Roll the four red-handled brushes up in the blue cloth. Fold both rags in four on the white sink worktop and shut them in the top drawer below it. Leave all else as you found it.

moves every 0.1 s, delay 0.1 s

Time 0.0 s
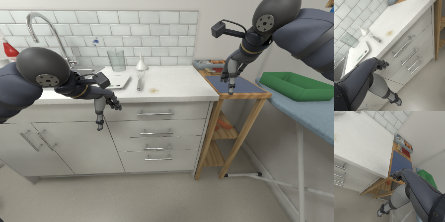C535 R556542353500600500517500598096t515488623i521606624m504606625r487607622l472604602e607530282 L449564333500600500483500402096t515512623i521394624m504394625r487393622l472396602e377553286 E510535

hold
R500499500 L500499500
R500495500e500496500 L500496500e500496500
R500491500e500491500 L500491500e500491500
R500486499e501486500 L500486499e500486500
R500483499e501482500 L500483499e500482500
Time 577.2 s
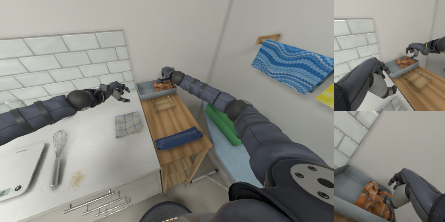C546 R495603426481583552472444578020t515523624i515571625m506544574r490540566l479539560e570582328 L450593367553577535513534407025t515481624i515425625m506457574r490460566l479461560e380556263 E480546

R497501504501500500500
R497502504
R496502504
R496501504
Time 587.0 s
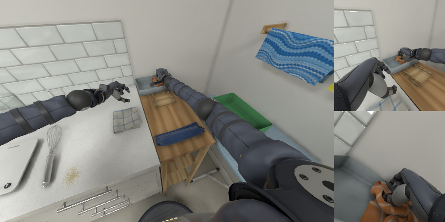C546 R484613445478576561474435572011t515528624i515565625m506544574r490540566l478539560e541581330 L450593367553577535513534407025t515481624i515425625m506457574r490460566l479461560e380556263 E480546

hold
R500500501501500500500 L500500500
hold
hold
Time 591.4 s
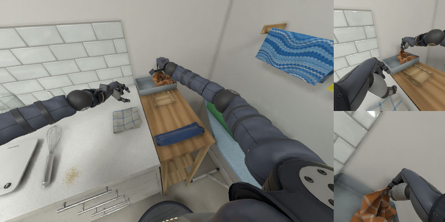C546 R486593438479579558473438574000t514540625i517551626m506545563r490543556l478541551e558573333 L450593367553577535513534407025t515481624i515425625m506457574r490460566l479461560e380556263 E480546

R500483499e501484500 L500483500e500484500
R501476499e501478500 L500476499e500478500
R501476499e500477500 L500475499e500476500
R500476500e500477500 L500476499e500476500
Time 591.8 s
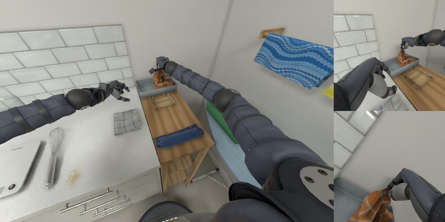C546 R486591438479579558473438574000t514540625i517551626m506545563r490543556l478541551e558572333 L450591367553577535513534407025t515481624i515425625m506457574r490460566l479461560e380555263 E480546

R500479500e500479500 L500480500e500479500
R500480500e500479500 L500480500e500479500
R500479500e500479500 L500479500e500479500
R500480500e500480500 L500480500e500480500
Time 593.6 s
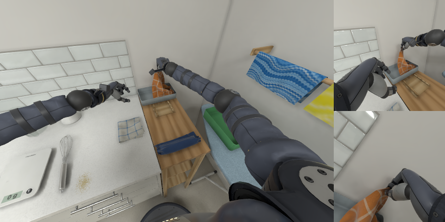C546 R486590438479579558473438574000t514540625i517551626m506545563r490543556l478541551e558572333 L450592367554576536514533407025t515481624i515425625m506457574r490460566l479461560e379556262 E480546

R502478497500501499500 L496494498500498496500
R502477497 L496494498500498496500
R502477497500501499500 L496492498500498496500
R502476497e504486502 L495493498499498495500
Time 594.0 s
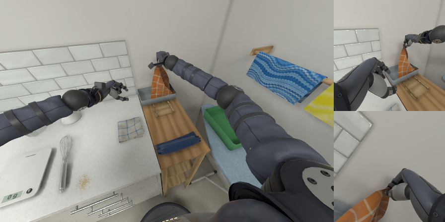C546 R487582437481579559473438574000t514540625i517551626m506545563r490543556l478541551e560569333 L449590366556574537518533407025t515481624i515425625m506457574r490460566l479461560e378557261 E480546

R502473497501501499500e504484502 L495493498499498495500
R502471497 L495491498500498495500
R502470496500501499500 L495491497500497495500
R502468495500502499500 L495491497500497494500
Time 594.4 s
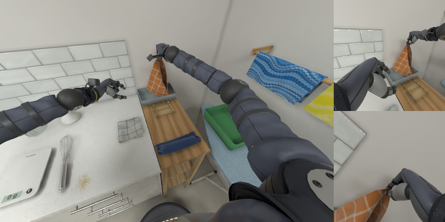C546 R488569435483578560473438574000t514540625i517551626m506545563r490543556l478541551e561561334 L446585365561569539524530408025t515481624i515425625m506457574r490460566l479461560e377557258 E480546

R502468494500502499500 L494491497499497494500
R502467492500502498500 L494491497499497494500
R502466490499503498500 L495491497500497494500
R502465488499503498500 L496493496500497493500
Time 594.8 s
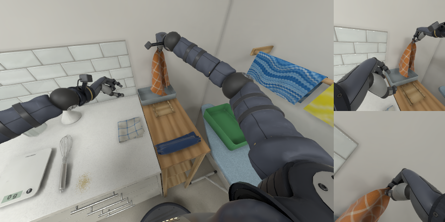C546 R489557433486579560474439575000t514540625i517551626m506545563r490543556l478541551e561557335 L444582364564565541530527409025t515481624i515425625m506457574r490460566l479461560e375558256 E480546

R501465487499503498500e500479499 L496495496500497493500
R501466487499503498500 L497497496501498493500
R500468486499504498500 L497499495501498493500e497507493
R496475482498505497500 L497499495501497493500
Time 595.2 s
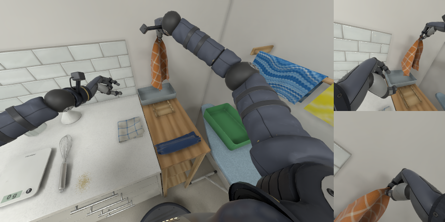C546 R490541427491580559476441577000t514540625i517551626m506545563r490543556l478541551e560546335 L443579363570557544537524410025t515481624i515425625m506457574r490460566l479461560e374562252 E480546

R492483476497505496500 L498499495501497493500
R489489472496505496500 L498499496501498494500
R488492471496506496500 L497499496501498494500
R488494472496506496500 L497500496501498494500
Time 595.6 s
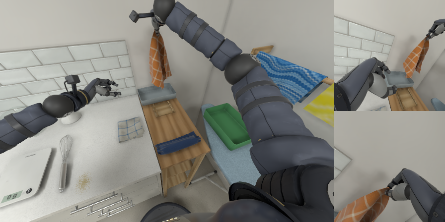C546 R487534416500583556479445581000t514540625i517551626m506545563r490543556l478541551e556541334 L442579361573549547543522412025t515481624i515425625m506457574r490460566l479461560e373567249 E480546

R488496473496506496500 L498499496500498494500
R488497475496505497500 L499499496500498495500
R487500476496504498500 L499500496501498495500
R487502478496503498500 L499499497501498495500
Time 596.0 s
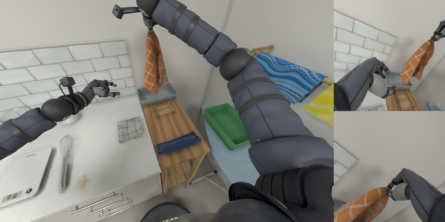C546 R482533405508586551483451585000t514541625i517551626m506545563r490543556l478541551e550538334 L441578359575543550547518414025t515481624i515425625m506457574r490460566l479461560e373571247 E480546

R488503480496503498500 L499499497500498495500
R488503481496503498500e488493498 L499499497500498496500
R489502482497503498500 L499500497501499496500
R489502483497503499500 L499499497501499496500
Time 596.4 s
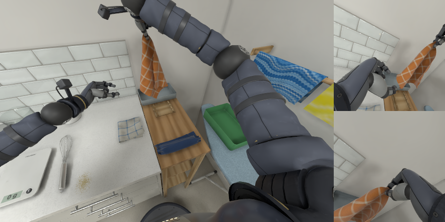C546 R478534397512588546485455588000t514541625i517551626m506545563r490543556l478541551e546536333 L441578358576538552550516415025t515481624i515425625m506457574r490460566l479461560e373574245 E480546

R490502484497502499500 L499500498500499497500
R494501490498501499500 L499499499500499498500
hold
R500500500
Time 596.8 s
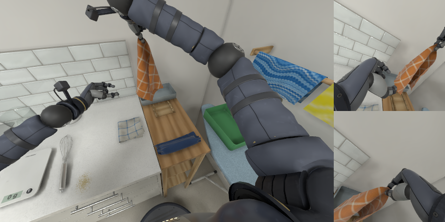C546 R474535391515589543487459590000t514541625i517551626m506545563r490543556l478541551e542535333 L440578357577534554552514416025t515481624i515425625m506457574r490460566l479461560e373576244 E480546

L501500500
hold
hold
hold
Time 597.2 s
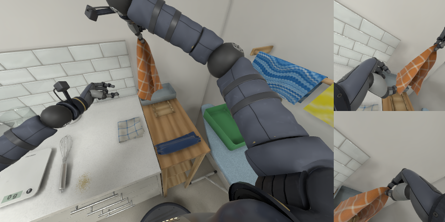C546 R474535391515589543487459590000t514541625i517551626m506545563r490543556l478541551e542535333 L440578357577534554552514416025t515481624i515425625m506457574r490460566l479461560e373577244 E480546

hold
hold
hold
hold
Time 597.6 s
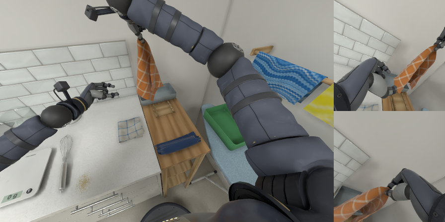C546 R474535391515589543487459590000t514541625i517551626m506545563r490543556l478541551e542535333 L440578357577534554552514416025t515481624i515425625m506457574r490460566l479461560e373577244 E480546

hold
hold
hold
hold
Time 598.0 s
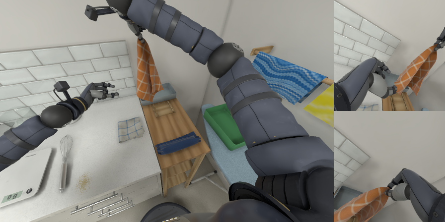C546 R474535391515589543487459590000t514541625i517551626m506545563r490543556l478541551e542535333 L440578357577534554552514416025t515481624i515425625m506457574r490460566l479461560e373577244 E480546

hold
hold
hold
hold
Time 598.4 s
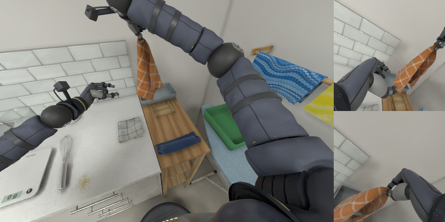C546 R474535391515589543487459590000t514541625i517551626m506545563r490543556l478541551e542535333 L440578357577534554552514416025t515481624i515425625m506457574r490460566l479461560e373577244 E480546

hold
hold
hold
hold
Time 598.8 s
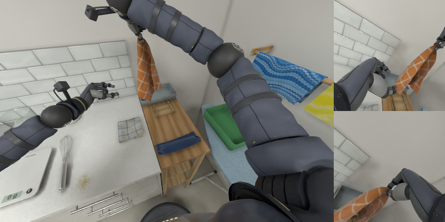C546 R474535391515589543487459590000t514541625i517551626m506545563r490543556l478541551e542535333 L440578357577534554552514416025t515481624i515425625m506457574r490460566l479461560e373577244 E480546

hold
hold
hold
hold
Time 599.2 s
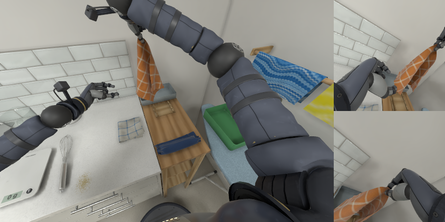C546 R474535391515589543487459590000t514541625i517551626m506545563r490543556l478541551e542535333 L440578357577534554552514416025t515481624i515425625m506457574r490460566l479461560e373577244 E480546

hold
hold
hold
hold
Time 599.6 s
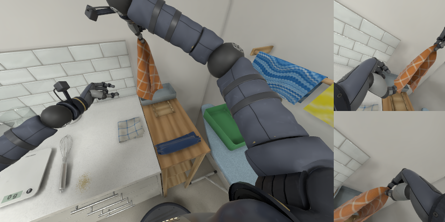C546 R474535391515589543487459590000t514541625i517551626m506545563r490543556l478541551e542535333 L440578357577534554552514416025t515481624i515425625m506457574r490460566l479461560e373577244 E480546

hold
hold
hold
hold
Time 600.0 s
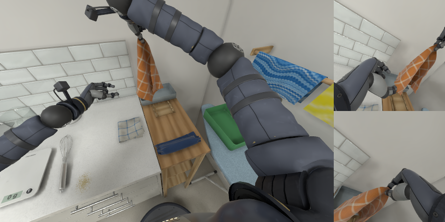C546 R474535391515589543487459590000t514541625i517551626m506545563r490543556l478541551e542535333 L440578357577534554552514416025t515481624i515425625m506457574r490460566l479461560e373577244 E480546

hold
hold
hold
hold
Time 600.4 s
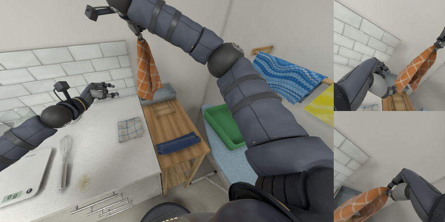C546 R474535391515589543487459590000t514541625i517551626m506545563r490543556l478541551e542535333 L440578357577534554552514416025t515481624i515425625m506457574r490460566l479461560e373577244 E480546

hold
hold
hold
hold
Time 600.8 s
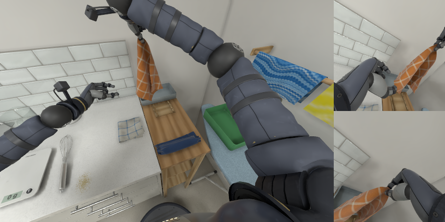C546 R474535391515589543487459590000t514541625i517551626m506545563r490543556l478541551e542535333 L440578357577534554552514416025t515481624i515425625m506457574r490460566l479461560e373577244 E480546

hold
hold
hold
hold
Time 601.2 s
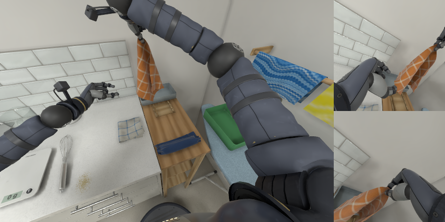C546 R474535391515589543487459590000t514541625i517551626m506545563r490543556l478541551e542535333 L440578357577534554552514416025t515481624i515425625m506457574r490460566l479461560e373577244 E480546

hold
hold
hold
hold
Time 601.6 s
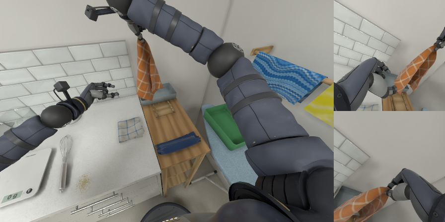C546 R474535391515589543487459590000t514541625i517551626m506545563r490543556l478541551e542535333 L440578357577534554552514416025t515481624i515425625m506457574r490460566l479461560e373577244 E480546

hold
hold
hold
hold
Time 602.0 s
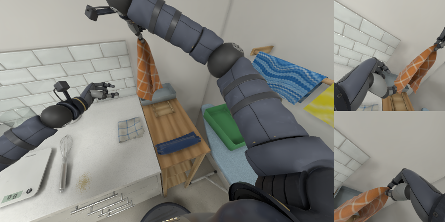C546 R474535391515589543487459590000t514541625i517551626m506545563r490543556l478541551e542535333 L440578357577534554552514416025t515481624i515425625m506457574r490460566l479461560e373577244 E480546

hold
hold
hold
hold
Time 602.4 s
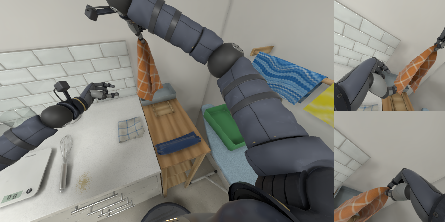C546 R474535391515589543487459590000t514541625i517551626m506545563r490543556l478541551e542535333 L440578357577534554552514416025t515481624i515425625m506457574r490460566l479461560e373577244 E480546

hold
hold
hold
hold
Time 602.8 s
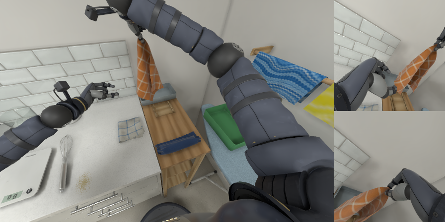C546 R474535391515589543487459590000t514541625i517551626m506545563r490543556l478541551e542535333 L440578357577534554552514416025t515481624i515425625m506457574r490460566l479461560e373577244 E480546

hold
hold
R500500498500496500500 L499501499
R499501496500492500500 L497502498500501499500
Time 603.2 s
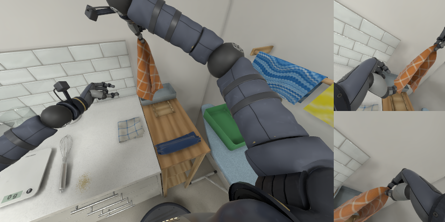C546 R474535391515589543487459590000t514541625i517551626m506545563r490543556l478541551e542535333 L440578357577534554552514416025t515481624i515425625m506457574r490460566l479461560e373577244 E480546

R499502495500491500500 L496503497
R499502495500490500500 L496503497500501500500
R498502495500489500500 L497503497499502500500
R498502495500490500500 L496503497
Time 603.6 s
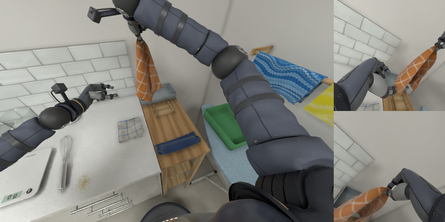C546 R473536389510589544476459588000t514541625i517551626m506545563r490543556l478541551e546537334 L439579356578533553551513415025t515481624i515425625m506457574r490460566l479461560e372576242 E480546

R498502494500489500500 L496503497
R498502494500488501500 L496504496500501499500
R498502494499488501500 L496504496499502499500
R499502494499487500500e516504500 L495504497499502500500
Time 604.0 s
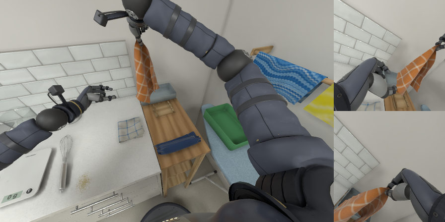C546 R471537387502589546462459583000t514541625i517551626m506545563r490543556l478541551e552540334 L437580355579533551550513414025t515481624i515425625m506457574r490460566l479461560e371575240 E480546

R498502494500486500500 L494503497500502500500
R498502494500486500500 L494504496500502499500
R497503493500485500500 L494505496499502499500
R497503492500484500500 L494505496
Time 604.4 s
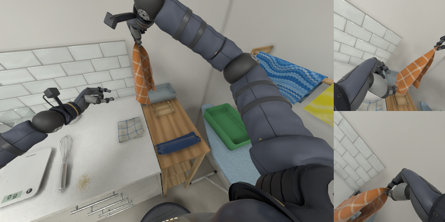C546 R470538384492589544444459572000t513541625i517551625m506545563r490543556l478541551e559543334 L435582353581533548547511412025t515481624i515425625m506457574r490460566l479461560e369572238 E480546

R497503493500484500500 L495504495499502500500
R497502493500483501500 L495505495499502500500
R498503493500483501500 L494505495499502499500
R497504492499483500500 L494506495499502499500
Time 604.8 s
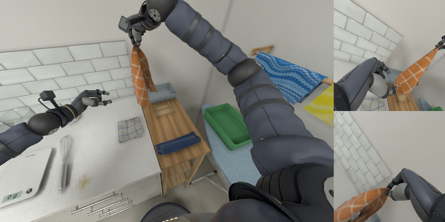C546 R468539381482589542430459558000t513541625i517551625m506545563r490543556l478541551e562546334 L432584351583533546545510411025t515481624i515425625m506457574r490460566l479461560e368569236 E480546

R497503492499483500500 L494505496499502499500
R497503493500483500500 L494506496499502499500
R497504493500482500500 L495506496499503500500
R496504492500482500500 L496507496499503500500
